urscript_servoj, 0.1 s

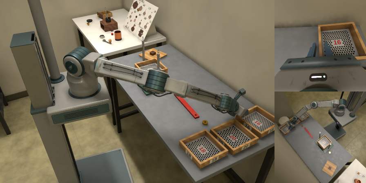R joints 41 93 48 43 -2 18 113, 846 -252 54, 77 18 -61, 23 -97 0, 28. Torso joints 594. Base. Camera 57 -1076 950, 20 78 -59, 96 -28 -5
servoj([0.7209, 1.6152, 0.8444, 0.7494, -0.0350, 0.3117, 1.9677])
rq_move(191)
set_torso([0.594])
set_base([0.000, 0.000, 0.0000])

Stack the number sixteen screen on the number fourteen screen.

servoj([0.7181, 1.6282, 0.8489, 0.7401, -0.0343, 0.3103, 1.9589])
set_base([0.000, 0.000, -0.0002])
